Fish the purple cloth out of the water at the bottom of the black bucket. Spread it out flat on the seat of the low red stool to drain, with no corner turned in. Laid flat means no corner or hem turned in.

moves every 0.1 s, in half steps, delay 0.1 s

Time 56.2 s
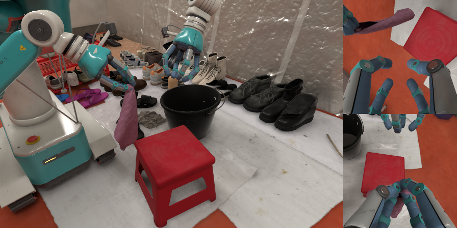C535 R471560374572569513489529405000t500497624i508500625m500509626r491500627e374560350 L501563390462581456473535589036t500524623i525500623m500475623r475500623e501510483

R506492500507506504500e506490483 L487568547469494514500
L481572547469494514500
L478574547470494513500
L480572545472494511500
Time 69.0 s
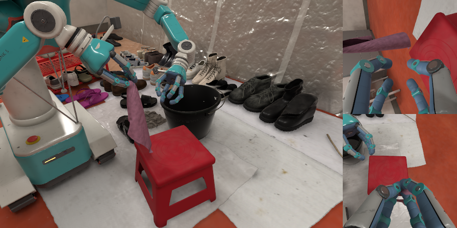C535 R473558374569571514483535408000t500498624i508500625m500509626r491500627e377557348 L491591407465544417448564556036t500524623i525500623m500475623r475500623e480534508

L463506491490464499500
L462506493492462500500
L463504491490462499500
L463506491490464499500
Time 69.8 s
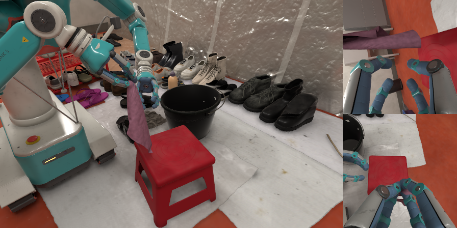C535 R473558374569571514483535408000t500498624i508500625m500509626r491500627e377557348 L476592402516531406429570511036t500524623i525500623m500475623r475500623e453549518

L460506488490462499500e379558479
L460506488490462499500e356556465
L460506488492466500500e346546452
L468506490493472501500e360530447
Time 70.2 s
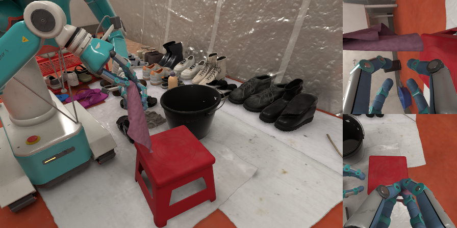C535 R473558374569571514483535408000t500498624i508500625m500509626r491500627e377557348 L469593399543524413430570485036t500524623i525500623m500475623r475500623e427561513

L476504493494478500500e387514448
L487502496496488499500e437504467
Le479500487
hold
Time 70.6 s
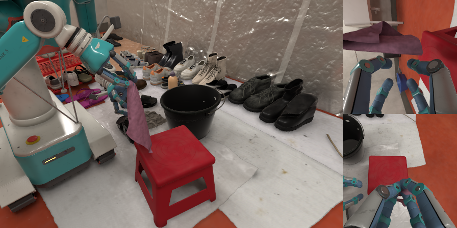C535 R472558374570571514483535408000t500498624i508500625m500509626r491500627e377557348 L464593398557521420434569471036t500524623i525500623m500475623r475500623e403565504

hold
hold
hold
hold
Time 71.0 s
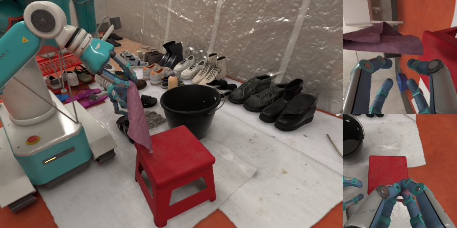C535 R472558374569571514483535408000t500498624i508500625m500509626r491500627e377557348 L464594398557521420434569471036t500524623i525500623m500475623r475500623e403565503

hold
hold
hold
Le521502510
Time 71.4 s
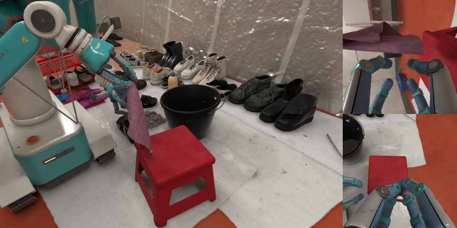C535 R472558374569571514483535408000t500498624i508500625m500509626r491500627e377557348 L464594398557521420434569471036t500524623i525500623m500475623r475500623e403565503

Le549500522
Le571500526
Le582498526
Le590496520
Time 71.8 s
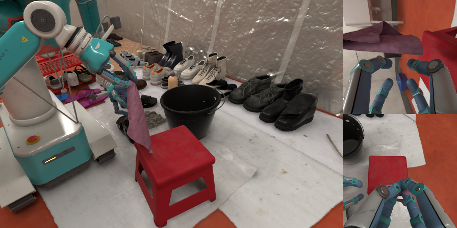C535 R472558374570571514483535408000t500498624i508500625m500509626r491500627e377557348 L464594397556521420434569471036t500524623i525500623m500475623r475500623e412564507

L501498501e593494512
Le592492505
Le592490496
L500500503499500499500e591490489
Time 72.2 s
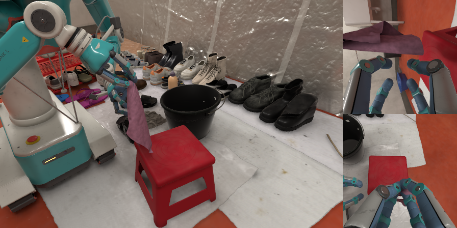C535 R473558374569571514483535408000t500498624i508500625m500509626r491500627e377557348 L464594397556521420433569471036t500524623i525500623m500475623r475500623e432563510

L501500501e588488484
Le585488475
L500498500500498500500t500505500i504500500m500496500r496500500e574490469
R501498501501502501500 L497500494499494496500t500513500i512500500m500487500r488500500e530508471
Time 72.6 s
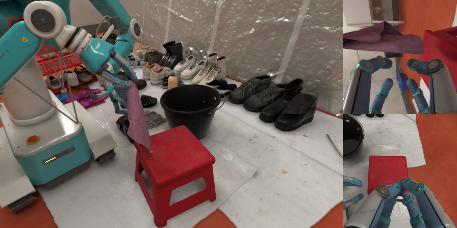C535 R473558374570571514483535408000t500498624i508500625m500509626r491500627e377557348 L464594397556521420433569471036t500524623i525500623m500475623r475500623e452560507

R503496500503504500500 L490500484496490493500i512500500r488500500
R503492497507506499500 L483500474494484491500
R504490493510508499500 L480500466494478489500
R507486493516510499500e497500489 L479498464493476487500
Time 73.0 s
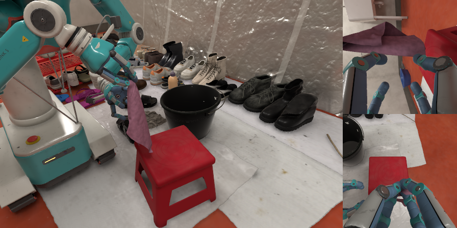C535 R473557373570570514481537409000t500498624i508500625m500509626r491500627e377557348 L462594394563516424439571464059t500537623i536500623m500464623r464500623e452564501

R509484489518514499500e497498477 L479498464492476489500
R510480485523518497500e496500487 L480498463492476489500
R511476486525520497500e494504500 L480498463494476489500
R511476486527522496500e496502499 L482496465493478487500
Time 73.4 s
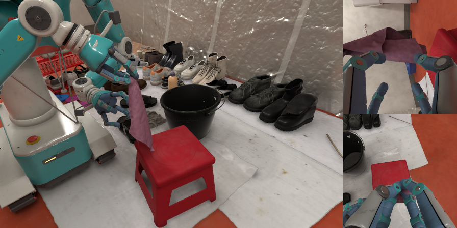C535 R475554371572567516472550418000t500498624i508500625m500509626r490500627e378556347 L459593387577506437454573450062t500537623i537500623m500462623r462500623e439575488

R511476486527522496500e497504497 L485498465493478487500
R511476483527522496500e497502494 L490498465492476489500
R513476485528520497500e497500497 L497498466492476489500
R513474485528520497500e499500496 L502496467493478487500
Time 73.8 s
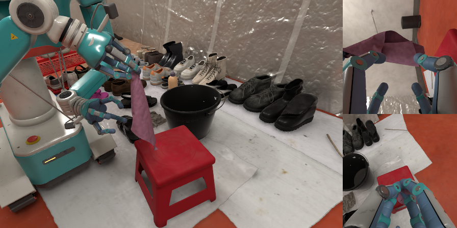C535 R477548367577561518462566436000t500498624i508500625m500509626r491500627e378556347 L456592379588496452470574439062t500537623i538500623m500462623r462500623e430580473

R510476487525520497500e499502499 L504498468494478489500
R510478487523520497500e497500494 L509498466493476490500
R510480490520516497500e497500494 L510496468492476489500
R507486490516512499500e497502494 L513496468493476487500
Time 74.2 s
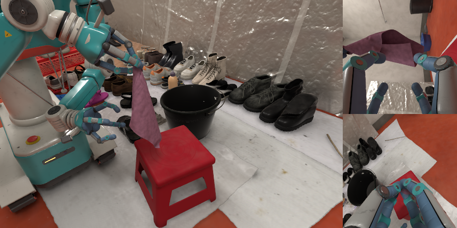C535 R479543364581556518455578456000t500498624i508500625m500509626r491500627e379555347 L457592372594485469488572432062t500537623i538500623m500462623r462500623e425581457

R506490494513510499500e497502491 L513496468494478489500
R503490497507508499500 L510496473494482491500
R503494500504504499500 L507498482494486494500
L504498490497492497500
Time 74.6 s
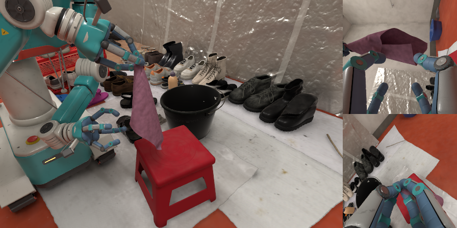C535 R481541362583553517453582468000t500498624i508500625m500509626r491500627e379554346 L459591365596476485506569428062t500537623i538500623m500462623r462500623e423579440

hold
hold
hold
hold
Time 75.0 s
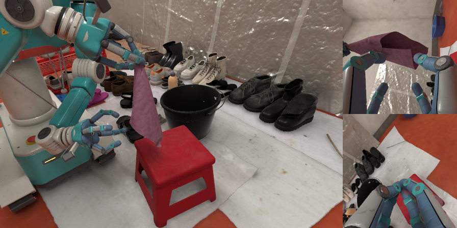C535 R481540362583553517454583469000t500498624i508500625m500509626r491500627e379554346 L460591364596475489510568428062t500537623i538500623m500462623r462500623e422578437

hold
hold
hold
hold
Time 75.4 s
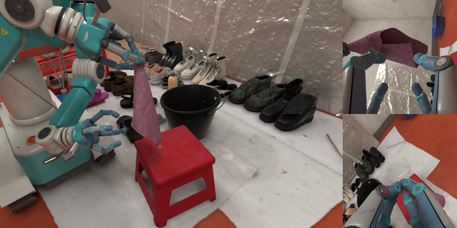C535 R481540362583553517454583469000t500498624i508500625m500509626r491500627e379554346 L460591364596475489510568428062t500537623i538500623m500462623r462500623e422578437

hold
hold
hold
hold
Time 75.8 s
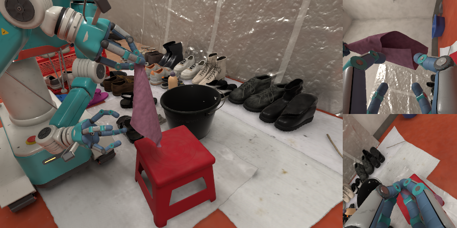C535 R481540362583553517454583469000t500498624i508500625m500509626r491500627e379554346 L460591364596475489510568428062t500537623i538500623m500462623r462500623e422578437

hold
hold
hold
hold
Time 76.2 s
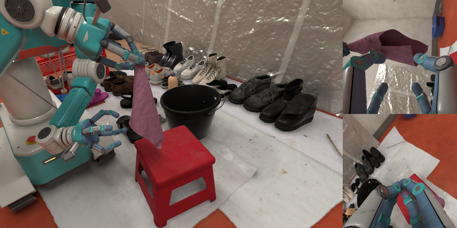C535 R481540362583553517454583469000t500498624i508500625m500509626r491500627e379554346 L460591364596475489510568428062t500537623i538500623m500462623r462500623e422578437

hold
hold
hold
hold
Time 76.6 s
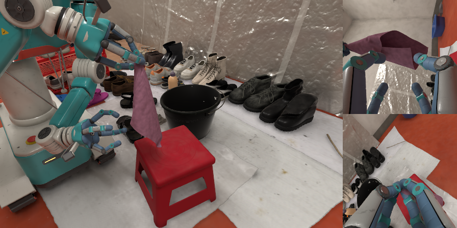C535 R481540362583553517454583469000t500498624i508500625m500509626r491500627e379554346 L460591364596475489510568428062t500537623i538500623m500462623r462500623e422578437

hold
hold
hold
hold
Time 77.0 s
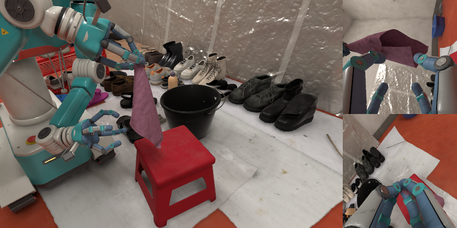C535 R481540362583553517454583469000t500498624i508500625m500509626r491500627e379554346 L460591364596475489510568428062t500537623i538500623m500462623r462500623e422578437

hold
hold
hold
hold
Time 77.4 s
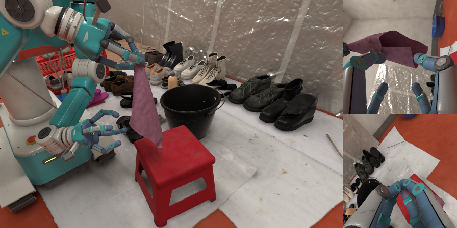C535 R481540362583553517454583469000t500498624i508500625m500509626r491500627e379554346 L460591364596475489510568428062t500537623i538500623m500462623r462500623e422578437

hold
hold
hold
hold
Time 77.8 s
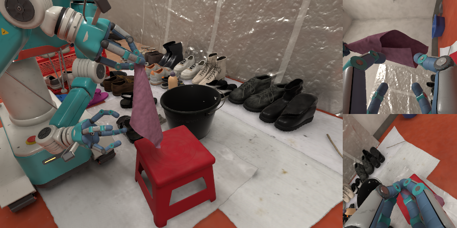C535 R481540362583553517454583469000t500498624i508500625m500509626r491500627e379554346 L460591364596475489510568428062t500537623i538500623m500462623r462500623e422578437

hold
hold
hold
hold
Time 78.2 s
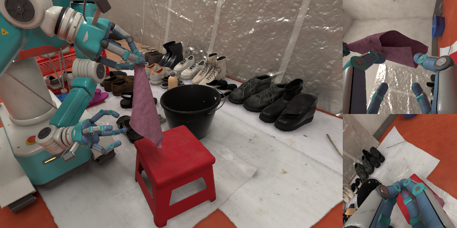C535 R481540362583553517454583469000t500498624i508500625m500509626r491500627e379554346 L460591364596475489510568428062t500537623i538500623m500462623r462500623e422578437

hold
hold
hold
hold
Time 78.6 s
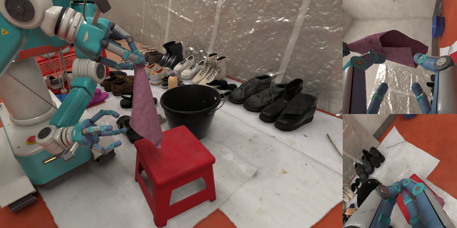C535 R481540362583553517454583469000t500498624i508500625m500509626r491500627e379554346 L460591364596475489510568428062t500537623i538500623m500462623r462500623e422578437

hold
hold
hold
hold
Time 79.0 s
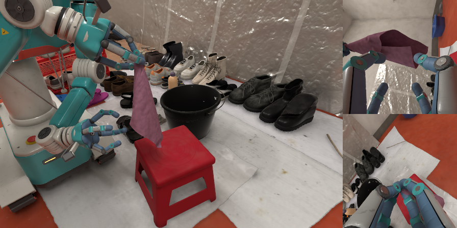C535 R481540362583553517454583469000t500497624i508500625m500509626r491500627e379554346 L460591364596475489510568428062t500537623i538500623m500462623r462500623e422578437

hold
hold
hold
hold
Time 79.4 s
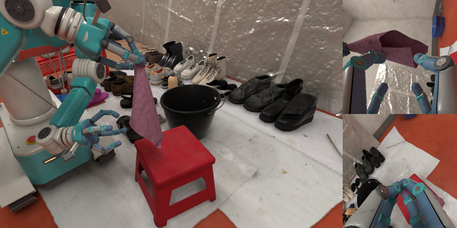C535 R481540362583553517454583469000t500497624i508500625m500509626r491500627e379554346 L460591364596475489510568428062t500537623i538500623m500462623r462500623e422578437

hold
hold
hold
hold
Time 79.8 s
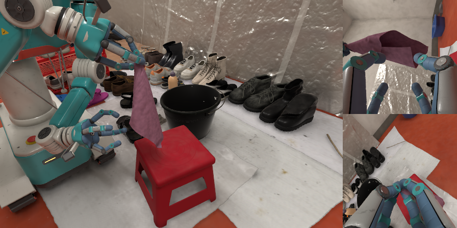C535 R481540362583553517454583469000t500497624i508500625m500509626r491500627e379554346 L460591364596475489510568428062t500537623i538500623m500462623r462500623e422578437

hold
hold
hold
hold
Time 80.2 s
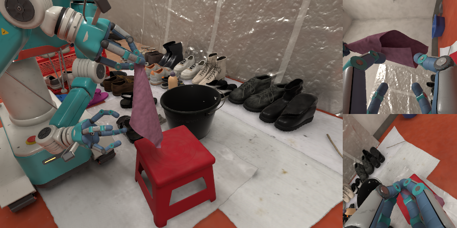C535 R481540362583553517454583469000t500497624i508500625m500509626r491500627e379554346 L460591364596475489510568428062t500537623i538500623m500462623r462500623e422578437

hold
hold
hold
hold
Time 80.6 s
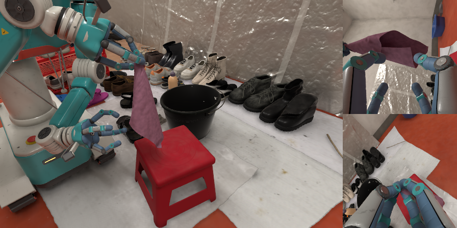C535 R481540362583553517454583469000t500497624i508500625m500509626r491500627e379554346 L460591364596475489510568428062t500537623i538500623m500462623r462500623e422578437

hold
hold
hold
hold
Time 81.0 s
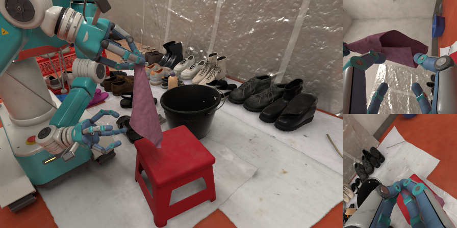C535 R481540362583553517454583469000t500497624i508500625m500509626r491500627e379554346 L460591364596475489510568428062t500537623i538500623m500462623r462500623e422578437

hold
hold
hold
hold
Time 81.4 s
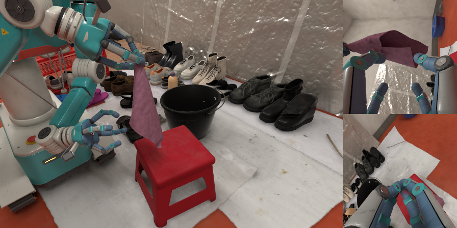C535 R481540362583553517454583469000t500497624i508500625m500509626r491500627e379554346 L460591364596475489510568428062t500537623i538500623m500462623r462500623e422578437

hold
hold
hold
hold
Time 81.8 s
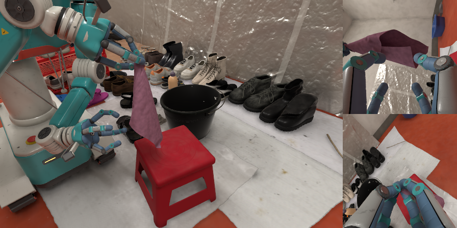C535 R481540362583553517454583469000t500497624i508500625m500509626r491500627e379554346 L460591364596475489510568428062t500537623i538500623m500462623r462500623e422578437

hold
hold
hold
hold
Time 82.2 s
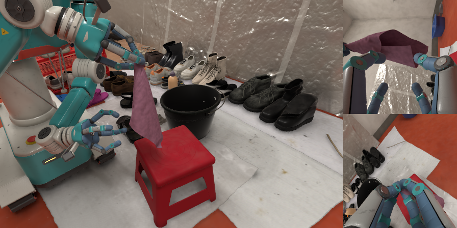C535 R481540362583553517454583469000t500497624i508500625m500509626r491500627e379554346 L460591364596475489510568428062t500537623i538500623m500462623r462500623e422578437

hold
hold
hold
hold
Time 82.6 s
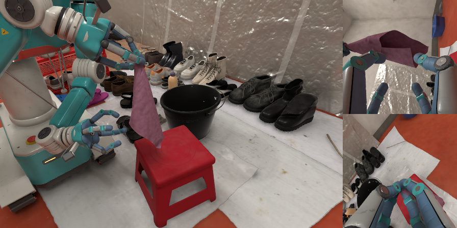C535 R481540362583553517454583469000t500497624i508500625m500509626r491500627e379554346 L460591364596475489510568428062t500537623i538500623m500462623r462500623e422578437

hold
hold
R500496500 L506492500500500494500t500498500i498500500m500502500r502500500
R500492500 L511486497499498490500t500494499i492500499m500508499r508500499
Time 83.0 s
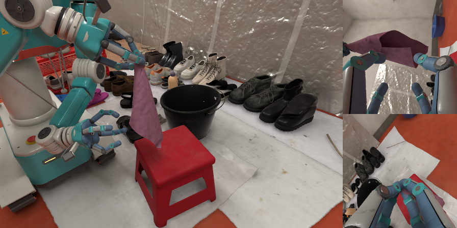C535 R481540362583553517454583469000t500497624i508500625m500509626r491500627e379554346 L460591364596475489510568428062t500537623i538500623m500462623r462500623e422578437

R500484503e502494487 L518480496499496484500t500498500i497500500m500503500r503500500
R500476503e504488482 L521476493497496480500t500494498i491500498m500509498r509500498
R501468501e509484483 L524474493499496479500t500501500i502500500m500499500r499500500
R501462501e511482489 L523474495499496479500r498500501
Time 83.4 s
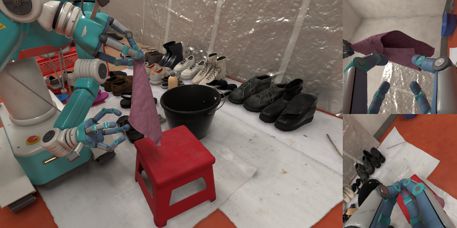C535 R481537362583553517454583469000t500497624i508500625m500509626r491500627e380553344 L463587363593464491519566427052t500533623i532500623m500468623r467500622e426577434

R501458501e511480489 L523474495497496480500i504500501m500496501r496500501e509492477
R500458503e511478480 L524472493497496480500e509492477
R500464503e509480480 L523474492499496479500
R501474501 L524474493499496479500
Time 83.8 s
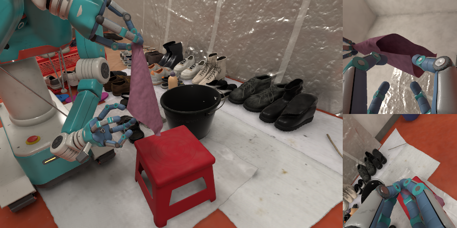C535 R481528362583553517454583469000t500497624i508500625m500509626r491500627e384547342 L468581361587450495531561427055t500534623i534500623m500466623r466500623e429576429

R501482501 L518478496499496484500e509492480
R501488501 L514484497500498489500e500494486
Le499496490
R500498503 L503496500499500499500
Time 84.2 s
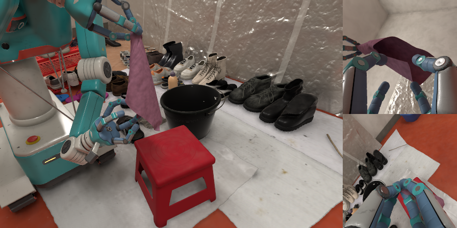C535 R481524362583553517454583469000t500497624i508500625m500509626r491500627e385545341 L472576360580440497541556428055t500534623i535500623m500466623r465500623e432574426

hold
hold
hold
hold
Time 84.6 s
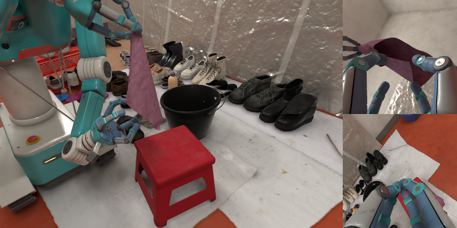C535 R481524362583553517454583469000t500497624i508500625m500509626r491500627e385544341 L472575360579439498541556428055t500534623i535500623m500466623r465500623e432574425

hold
hold
hold
hold
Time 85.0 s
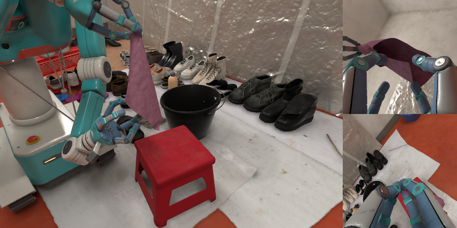C535 R481524362583553517454583469000t500497624i508500625m500509626r491500627e385545341 L472575360579439498541556428055t500534623i535500623m500466623r465500623e432574425

hold
hold
hold
L508502500t500496500i495500500m500505500r505500500
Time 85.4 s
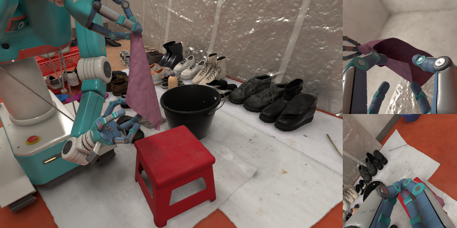C535 R481524362583553517454583469000t500497624i508500625m500509626r491500627e385545341 L472575360579439498541556428055t500534623i535500623m500466623r465500623e432574425

L517504500
L520500500t500496500r505500500
L518496499t500496500i495500500m500505500r505500500
L514488497t500496500i495500500m500505500r505500500
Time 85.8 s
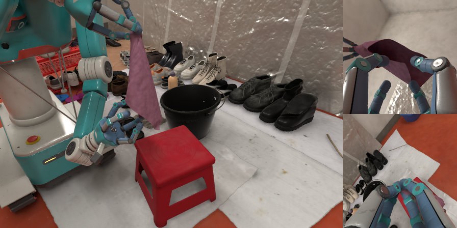C535 R481524362583553517454583469000t500497624i508500625m500509626r491500627e385545341 L475576360579439498541556428047t500531623i530500623m500470623r470500623e434573425

L507480499t500496500r505500500
L503478500t500496500i495500500m500505500r505500500
L501480501t500496500i495500500m500505500r505500500
L501486501t500496500m500505500r505500500
